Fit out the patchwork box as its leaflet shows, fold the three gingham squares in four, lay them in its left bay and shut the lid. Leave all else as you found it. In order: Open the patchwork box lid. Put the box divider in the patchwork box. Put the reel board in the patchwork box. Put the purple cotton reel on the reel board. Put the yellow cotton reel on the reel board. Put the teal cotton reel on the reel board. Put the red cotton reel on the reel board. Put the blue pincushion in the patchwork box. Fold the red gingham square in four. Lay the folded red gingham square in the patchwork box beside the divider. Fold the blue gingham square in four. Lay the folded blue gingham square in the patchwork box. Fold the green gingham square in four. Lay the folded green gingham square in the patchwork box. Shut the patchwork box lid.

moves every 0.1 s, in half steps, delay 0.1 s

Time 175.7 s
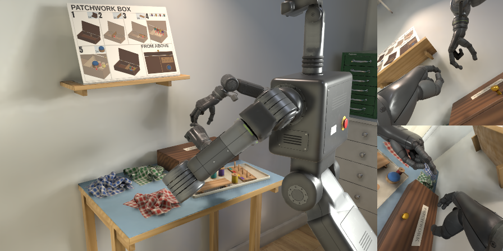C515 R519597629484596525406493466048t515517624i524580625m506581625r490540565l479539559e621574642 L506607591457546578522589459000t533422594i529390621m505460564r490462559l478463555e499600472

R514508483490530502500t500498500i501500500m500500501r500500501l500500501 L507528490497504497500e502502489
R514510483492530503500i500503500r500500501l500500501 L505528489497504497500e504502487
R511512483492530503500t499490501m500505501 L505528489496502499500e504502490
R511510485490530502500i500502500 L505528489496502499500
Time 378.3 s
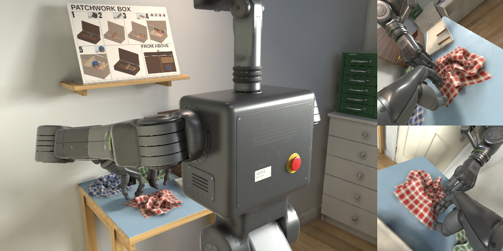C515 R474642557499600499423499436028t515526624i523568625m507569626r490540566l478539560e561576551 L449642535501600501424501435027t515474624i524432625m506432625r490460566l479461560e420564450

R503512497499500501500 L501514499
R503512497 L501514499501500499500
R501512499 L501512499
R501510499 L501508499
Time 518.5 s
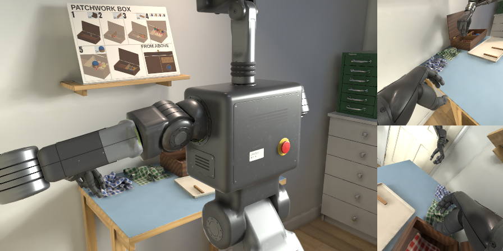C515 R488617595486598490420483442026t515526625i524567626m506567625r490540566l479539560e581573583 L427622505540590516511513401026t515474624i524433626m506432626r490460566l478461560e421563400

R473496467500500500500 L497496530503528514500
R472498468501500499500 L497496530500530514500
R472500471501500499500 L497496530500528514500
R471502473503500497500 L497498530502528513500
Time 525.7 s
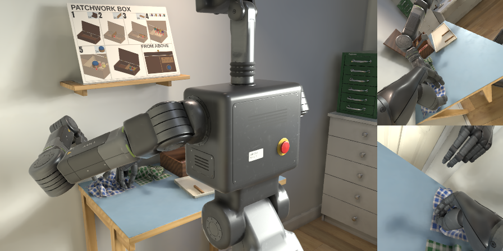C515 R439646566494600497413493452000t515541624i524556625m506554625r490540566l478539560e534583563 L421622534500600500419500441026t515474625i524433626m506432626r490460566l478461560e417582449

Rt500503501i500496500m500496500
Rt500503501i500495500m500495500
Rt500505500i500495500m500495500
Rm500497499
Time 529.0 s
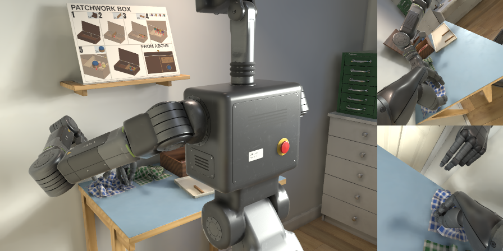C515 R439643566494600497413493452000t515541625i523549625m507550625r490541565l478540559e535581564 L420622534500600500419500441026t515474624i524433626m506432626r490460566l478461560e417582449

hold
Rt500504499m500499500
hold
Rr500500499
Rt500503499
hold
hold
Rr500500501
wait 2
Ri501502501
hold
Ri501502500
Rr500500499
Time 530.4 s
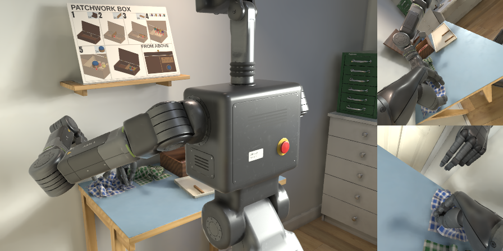C515 R439643566494600497413493452000t515541625i524550626m507550625r490540566l478540559e535581564 L420622534500600500419500441026t515474625i524433626m506432626r490460566l478461560e417582449

hold
Rt499502499
hold
Rr500500501
hold
hold
Rt500503499
Rr500500499
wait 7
R504496501500494500500t500502499i501504501m500501500
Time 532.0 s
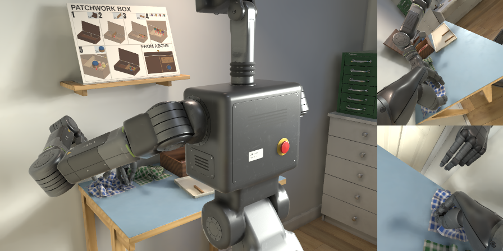C515 R439643566494600497413493452000t515540625i524548625m507550625r490540565l478540559e535581564 L420622534500600500419500441026t515474625i524433626m506432626r490460566l478461560e417582449

R506496503500490500500t499496500i502508501m500507501r500500501
R504494504501488499500t499488500i501517501m500513501
R506494503503488497500t500484500i501519501m500517500l500500501
R506494503501486499500i500515499
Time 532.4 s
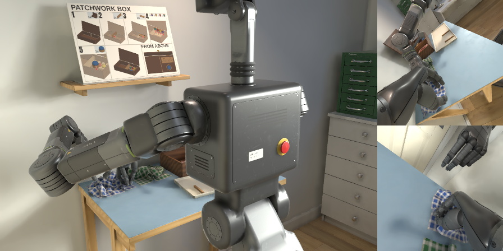C515 R439643566495600497416494447003t514537625i525554627m507556626r490540565l478540559e533581563 L421622534500600500419500441026t515474625i524433626m506432626r490460566l478461560e417582449

R506496503501488499500t501494500i499508499
hold
R504496498500498500500i499500500
hold
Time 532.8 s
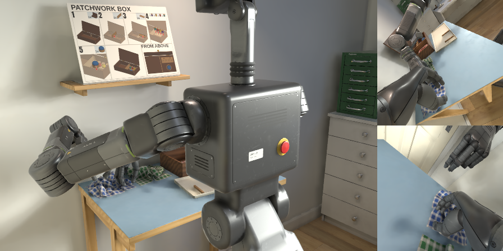C515 R440643567496600497420495440029t515525625i524569626m507568625r490540566l478540560e531579561 L420622534500600500419500441026t515474625i524433626m506432626r490460566l478461560e417582449

hold
R503498500
hold
hold
hold
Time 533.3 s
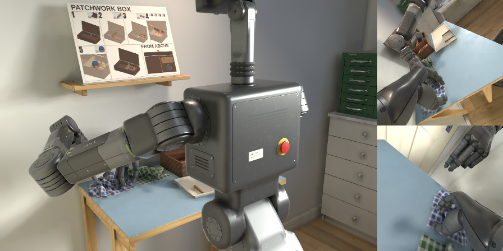C515 R440643567496600497420495440028t515525625i524568626m507568625r490540566l478540560e531580561 L420622534500600500419500441026t515474625i524433626m506432626r490460566l478461560e417582449

hold
R503500500
R503504500
R503506497
R503506497
R504508498
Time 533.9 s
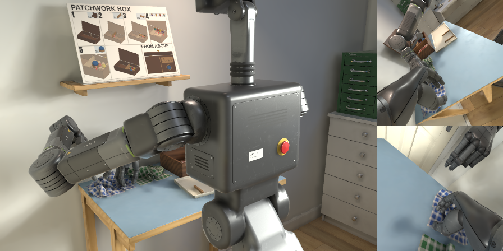C515 R440644567496600497420495440028t515525625i524568626m507568625r490540566l478540560e530580561 L420622534500600500419500441026t515474625i524433626m506432626r490460566l478461560e417582449

R503508500
R503508500
R503504497
R504502498
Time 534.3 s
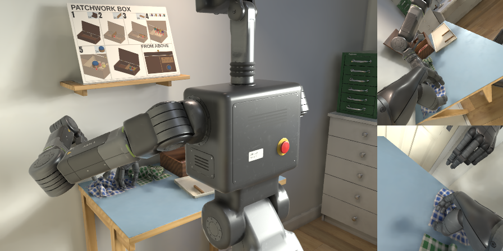C515 R440646567496600497420495440028t515525625i524568626m507568625r490540566l478540560e529581559 L421622534500600500419500441026t515474624i524433626m506432626r490460566l478461560e417582449

hold
hold
R503500500t501500500
hold
hold
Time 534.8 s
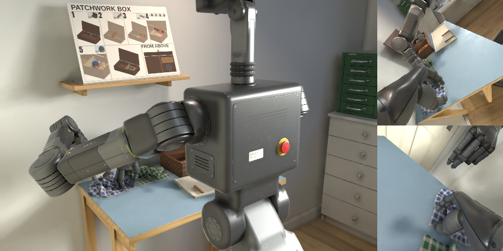C515 R440646567496600497420495440028t515525625i524568626m507568625r490540566l478540560e529581559 L421622534500600500419500441026t515474625i524433626m506432626r490460566l478461560e417582449

R503500497t500503500i500498500m500498500
Rt500507498i500495499m500497499l501500499
R501500499t501514497i499492498m499494498r500500497l501500497
Rt501517495i499491497m499492497
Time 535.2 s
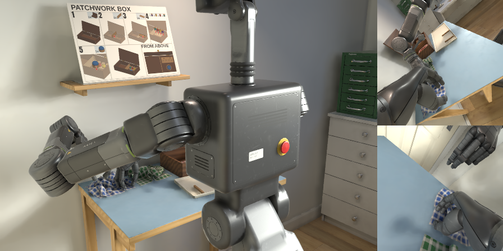C515 R440646567496600497420495440024t515527624i524566626m507567625r490540566l478540560e529581559 L421622534500600500419500441026t515474625i524433626m506432626r490460566l478461560e417582450

R501498499r500500497
R501496496t501508498i500496499m500496499r500500497l500500498
Rt499487504i501506502m501505503r500500502l500500502
Rt499487505i501506503m501504503r500500504l500499503
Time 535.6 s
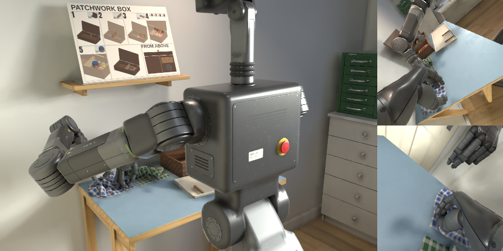C515 R439646566496600497420495440000t516544620i523557623m506559622r491540562l479540556e529581559 L420622534500600500419500441026t515474625i524433626m506432626r490460566l478461560e417582449

R501498499r499501503
Rr499500502
R501500499r500500501
Rt500499500i500498500m500498500
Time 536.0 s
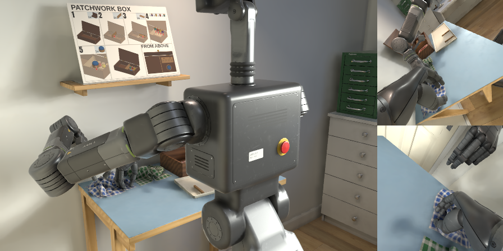C515 R439646566496600497420495440016t515532624i524563626m507563625r490541565l479539559e528581558 L421622534500600500419500441026t515474625i524433626m506432626r490460566l478461560e417582449

R501500499t499500500
hold
hold
R503500497
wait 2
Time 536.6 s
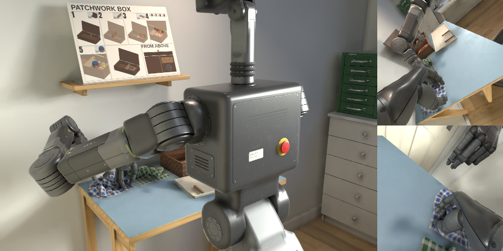C515 R439646566496600497420495440014t515532624i524561626m507561625r490540566l479539559e528580558 L421622534500600500419500441026t515474625i524433626m506432626r490460566l478461560e417582450

hold
R503494500
R503488500499500501500
R503484500497500503500e505490510
R504484498499500504500t500497500i500503500m500503500e507490512
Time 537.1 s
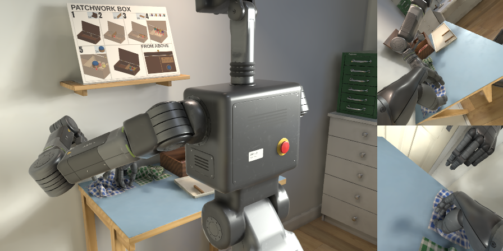C515 R439645566496600497420495440014t515532624i524561626m507561625r490540566l479539559e528580558 L420622534500600500419500441026t515474625i524433626m506432626r490460566l478461560e417582449

R507488501t500492500i500508500m500508500e507494510
R509492503499500501500e506498505
R510496504
R510498504
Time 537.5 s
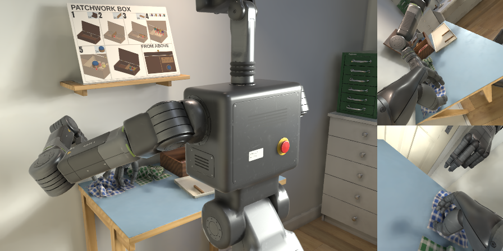C515 R439643566494600496420493440028t515525624i524568626m507568625r490540566l479539559e530579561 L421622534500600500419500441026t515474625i524433626m506432626r490460566l478461560e417582449

R510498504
R510498504
R510496504
R509496503
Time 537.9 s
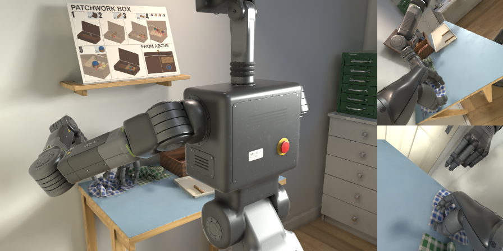C515 R441643568495600496420493440030t515524624i524569626m507569625r490540566l479539559e532579562 L421622534500600500419500441026t515474625i524433626m506432626r490460566l478461560e417582449

hold
R506498500
R504500498
R503502500
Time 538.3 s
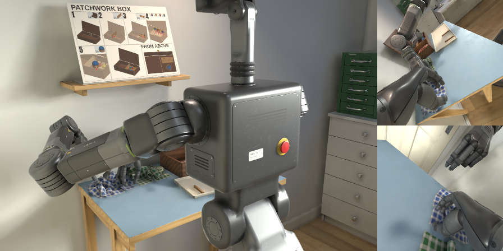C515 R441643568495600496420493440030t515524624i524569626m507569625r490540566l479539559e533579563 L420622534500600500419500441026t515474625i524433626m506432626r490460566l478461560e417582449

R503504500
R503506500
R504506498
R503506497
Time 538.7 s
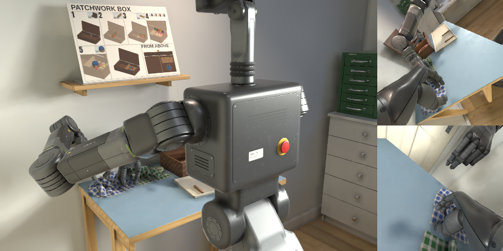C515 R441645568495600496420493440030t515524624i524569626m507569625r490540566l479539559e532580562 L420622534500600500419500441026t515474624i524433626m506432626r490460566l478461560e417582449

R503504500
R503504500
hold
hold
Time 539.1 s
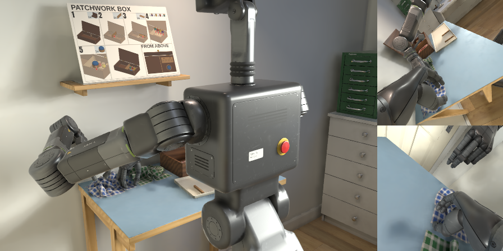C515 R441646568495600496420493440030t515524624i524569626m507569625r490540566l479539559e532580562 L421622534500600500419500441026t515474624i524433626m506432626r490460566l478461560e417582449

R503500497t500502500i500498500m500499500
R500500497t501508499i500495499m500496499r500500499l500501499
Rt502514497i499492498m499494498r500500497l501500497
R501500496t501514497i499493498m499494498l501500497
R501498496t501512497i499494499m500494499r500500497l501500497
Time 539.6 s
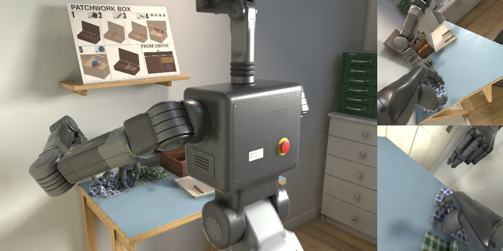C515 R441646568495600496420493440019t516531623i523564625m506566624r490540565l479539558e531580561 L421622535500600500419500441026t515474625i524433626m506432626r490460566l478461560e417582449

R501498499t500508498i500495499m500495499r500500497l501500497
R501498499t499490503i501505502m500503502r500500502l500500503
Rt499489504i501505502m500504502r500500504
R500496497t499490503m500503502r500500502l500500502
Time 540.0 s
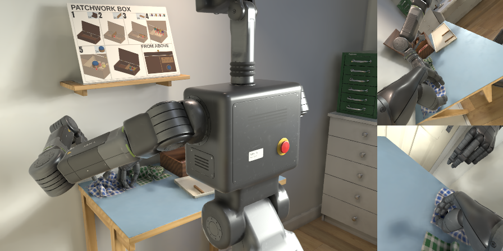C515 R441647567495600496420493440009t516537622i523561625m506562624r491540563l479539557e531581561 L421622534500600500419500441026t515474624i524433626m506432626r490460566l478461560e417582449

Rt499494502r499500502l500500501
R501500499t499495501l500500501
Rt500498501i500498500m500498500
Rt500505499i500496499m500498499r500501500
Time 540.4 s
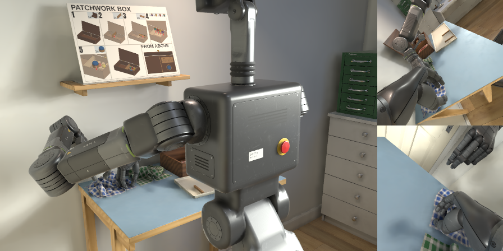C515 R440646567495600496420493440017t515532624i524564626m506563625r490540566l479539559e530580560 L420622534500600500419500441026t515474625i524433626m506432626r490460566l478461560e417582449

R501502499t501511497i499494498m500495498r500500497l500500498
Rt501514496i499493498m500494498l501500497
Rt501508498i499496499m500496499r500500497
Rt500502500i500499500m500499500r500500497l501501497
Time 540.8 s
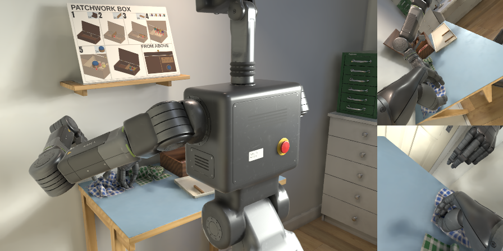C515 R440647567495600496420493440000t516543621i523557624m506558623r490540564l479539557e530580560 L420622535500600500419500441026t515474625i524433626m506432626r490460566l478461560e417582450

Rt499488503i501505502m500504502r500500502l500500502
Rr500500502l500500503
Rr500501503l500500503
Rt499492502r500500502
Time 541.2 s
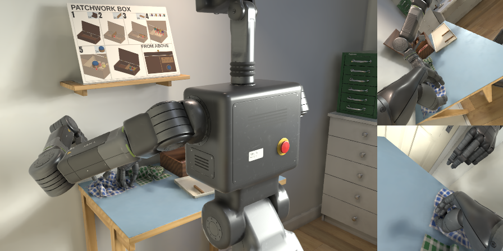C515 R440646567494600496420493440007t516538623i523560625m506560625r490540564l479539558e530580560 L421622534500600500419500441026t515474625i524433626m506432626r490460566l478461560e417582449

Rm500501500l500500501
Rt499494502
Rt499494501
hold
R504502498
R506502497t500495501i500501500
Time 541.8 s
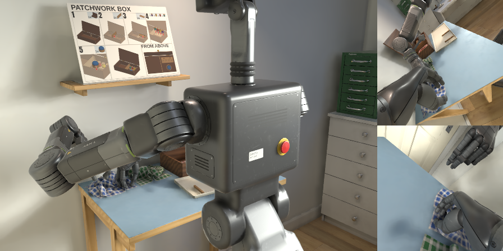C515 R440646567494600496420493440013t515533624i524561626m506561625r490540566l479539560e530580560 L421622534500600500419500441026t515474625i524433626m506432626r490460566l478461560e417582450

R508502494t500495501
R510502493i500502500
R511504491
R514504488
